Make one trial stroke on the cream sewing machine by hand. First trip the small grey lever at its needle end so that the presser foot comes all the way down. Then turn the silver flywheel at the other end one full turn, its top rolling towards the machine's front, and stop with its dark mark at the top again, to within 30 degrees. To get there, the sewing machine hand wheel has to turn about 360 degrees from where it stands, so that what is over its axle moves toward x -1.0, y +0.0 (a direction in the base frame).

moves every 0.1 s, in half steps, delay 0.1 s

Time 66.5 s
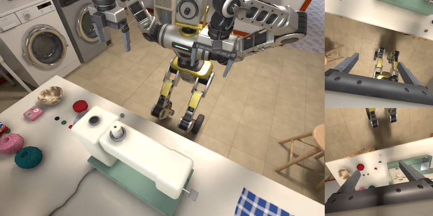C552 R456586388500600500587500451110e459559455 L542597368500600500413500549110e607567387

hold
L500500498500498502500
L496506492500494506500
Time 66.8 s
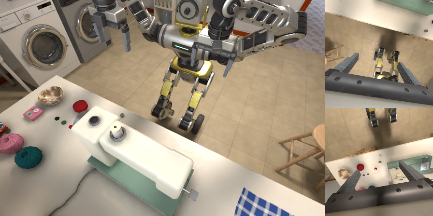C552 R456586388500600500587500451110e459559455 L542597368500600500413500549110e607567387

L491512481501484512500
L486520467503474520500
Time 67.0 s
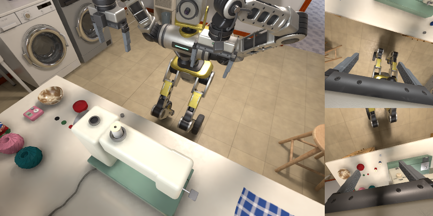C552 R456586388500600500587500451110e459559455 L541598367497600500411497546110e607568387

L483528453502464528500e528518496
L481532441504454534500e536524496
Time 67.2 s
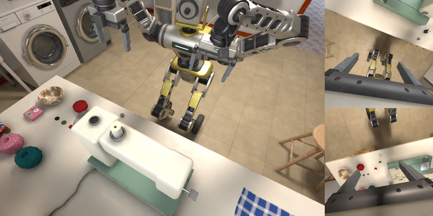C552 R456586388500600500587500451110e459559455 L539600363488599500407489535110e609569386

L482534431506446540500e540530494
L482538421510440545500e544538494
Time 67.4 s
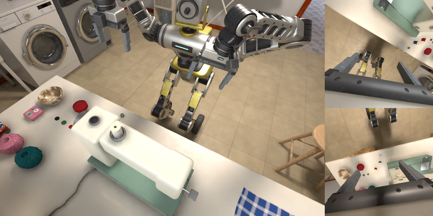C552 R456586388500600500587500451110e459559455 L537604356475597499405476517110e613572386

L487538415511436549500e546542494
L491538411515434551500e548548497
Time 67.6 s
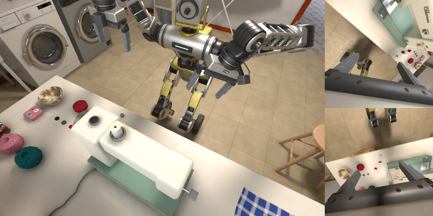C552 R456586388500600500587500451110e459559455 L536608348460591495409459494110e617576385

L497538410517436553500e546550496
L505538412519438553500e544550498
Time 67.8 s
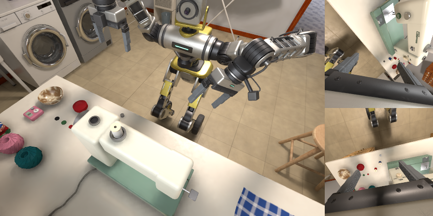C552 R456586388500600500587500451110e459559455 L535612338445583488423444470110e622581384

L510536420519442549500e542548502
L514534429519448547500e536548502
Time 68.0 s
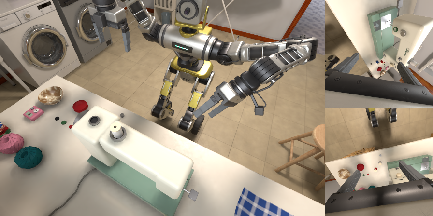C552 R456586388500600500587500451110e459559455 L536616329433572480444434450110e627586384

L517530439518454543500e530544504
L519526451516462535500
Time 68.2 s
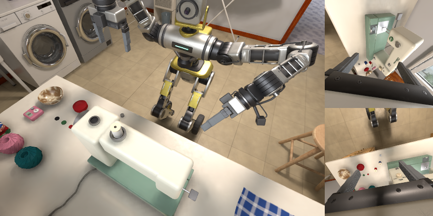C552 R456586388500600500587500451110e459559455 L537620321426561472466430437110e631591384

L514520465512472529500
L511516477509480521500
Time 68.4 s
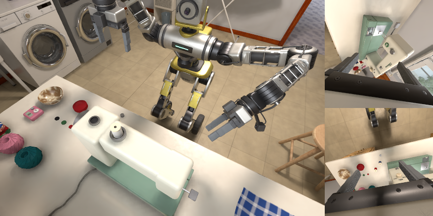C552 R456586388500600500587500451110e459559455 L539623316423554465484431429110e634595385

L507510486505488510500
L502502494502496504500
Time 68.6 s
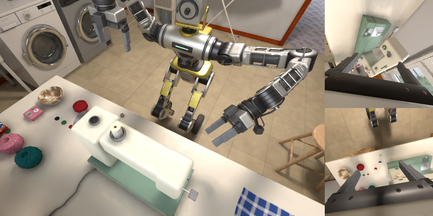C552 R456586388500600500587500451110e459559455 L540624314422550462493433426110e635598385

hold
hold
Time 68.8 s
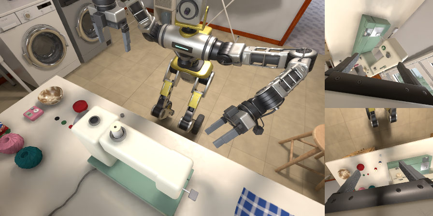C552 R456586388500600500587500451110e459559455 L540624314422549461494433426110e635598385

hold
L491506475488500495460
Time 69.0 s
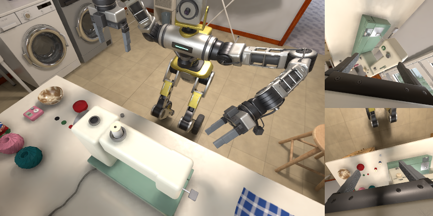C552 R456586388500600500587500451110e459559455 L540624314422549461494433426110e635599385

L485514445474500493460
L476522421465500488460
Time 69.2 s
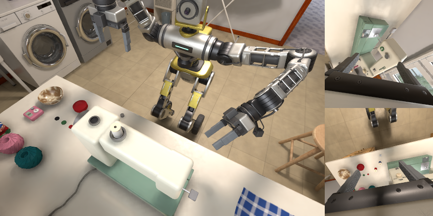C552 R456586388500600500587500451110e459559455 L539625310423548458493429430093e634598384

L473526406457498484460
L467530400453498481460
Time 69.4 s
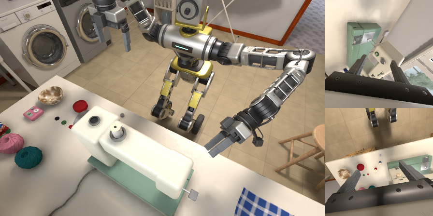C552 R456586388500600500587500451110e459559455 L537628301425546452489420441054e630596380

L465532402453498479461
L467532414457498478500
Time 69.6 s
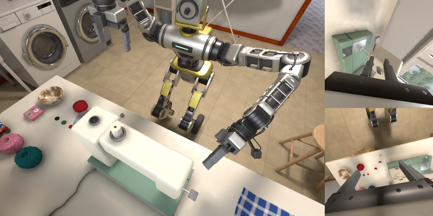C552 R456586388500600500587500451110e460559455 L533631290429542444483412455014e623596375

L468530428463498480500
L471526442471496484500
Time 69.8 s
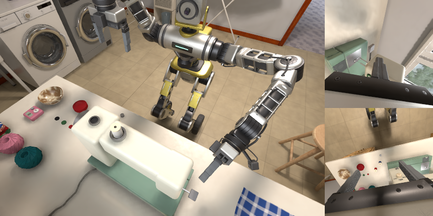C552 R456586388500600500587500451110e459559455 L529635281433539437476408469000e615597370

L474526457479496489500
L485528477
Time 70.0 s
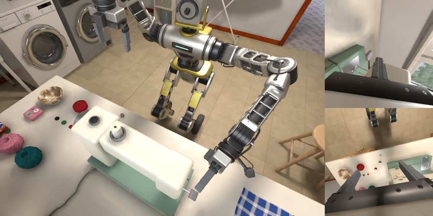C552 R456586388500600500587500451110e459559455 L526638276435536433471407478000e608597366

L496534492
L502532498498500500500
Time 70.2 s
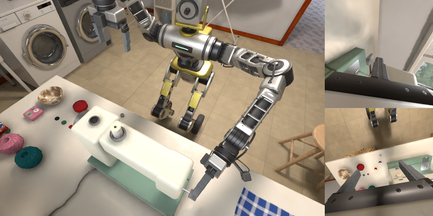C552 R456586388500600500587500451110e459559455 L525641274436535432470407480000e604598364

R500500500 L500528500
L500528500
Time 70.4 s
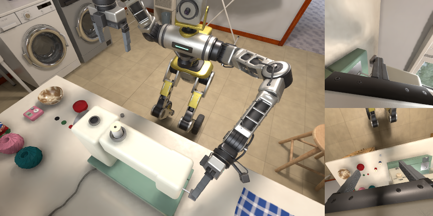C552 R456586388500600500587500451110e459559455 L525643274436534431471406482000e603599364

L500532500
L500520500
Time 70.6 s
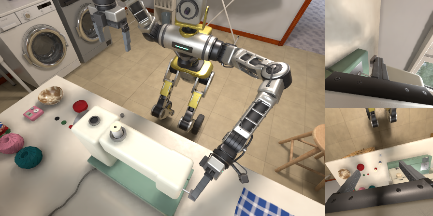C552 R456586388500600500587500451110e459559455 L525646274436534431471406481000e603600363

L502502502
L506480506
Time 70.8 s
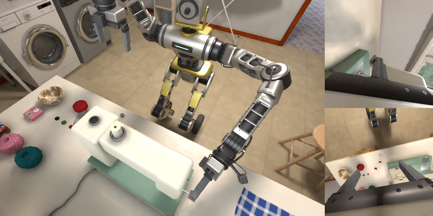C552 R456586388500600500587500451110e459559455 L525646274436534431471406482000e603601363

L513456515
L530440532
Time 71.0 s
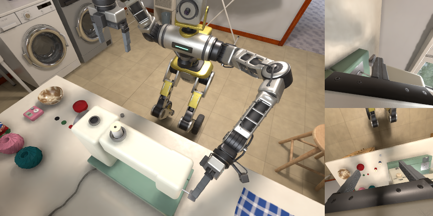C552 R456586388500600500587500451110e459559455 L526644275436535431470407481000e603599364

L545446549
L555454559
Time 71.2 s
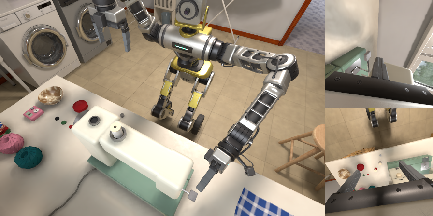C552 R456586388500600500587500451110e460559455 L530637279436535431470407481000e607593367

L555462561
L547474551
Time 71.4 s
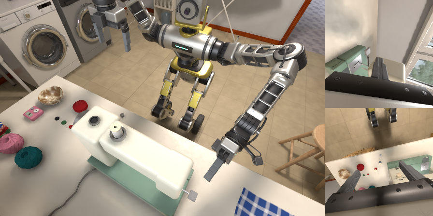C552 R456586388500600500587500451110e460559454 L536632285436534431470406481000e612587373

L532484536
L517492519
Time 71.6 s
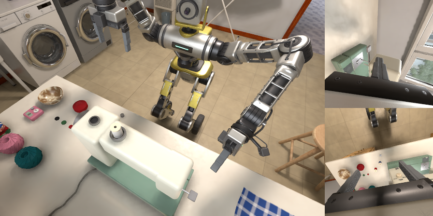C552 R456586388500600500587500451110e459559455 L541630290436534431470406481000e617583378

L508496508
hold
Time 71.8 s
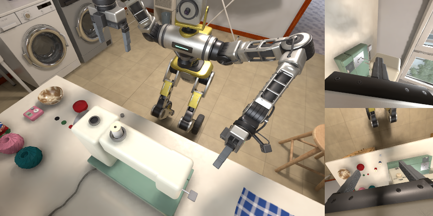C552 R456586388500600500587500451110e459559455 L542629292436534431470406481000e620582381

hold
hold
R500502494496518498500e490504499 L500500500500500500540
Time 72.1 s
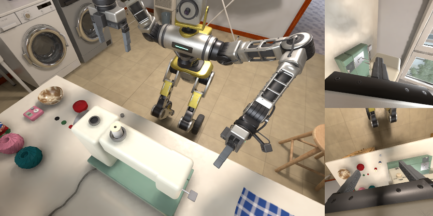C552 R456586388500600500587500451110e460559455 L542629292436535431470407481000e620582381

R501504488492538496500e478508501 L500500500500500500540
R501506482490556491500e470514498 L500500500500500500540
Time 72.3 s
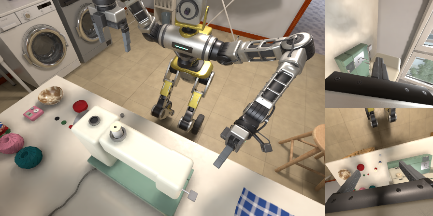C552 R457586388501600499585499447110e459560455 L542629292436535431470407481002e620582381

R499506476489570487500e476510501 L500500500500500500540
R497506476489576485500e478508503 L500502500500500500540
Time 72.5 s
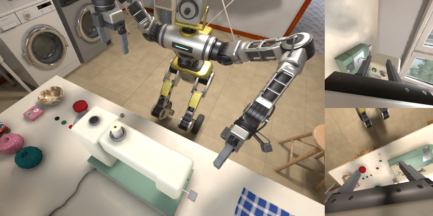C552 R457587386503600495572494431110e456561455 L542629292436535431470407481042e620582381

R495508476491578483500e482506505 L500500500500500500538
R493508476491576481500e484506505
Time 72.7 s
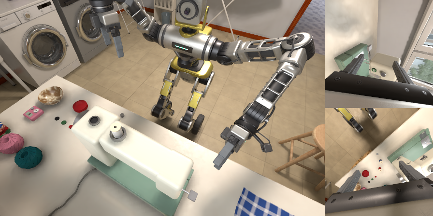C552 R456587383506599490549488414110e453562455 L542629292436535431470407481082e620582381

R491508475493576482500e482508507 L500500500
R489508477495576480500e480508505
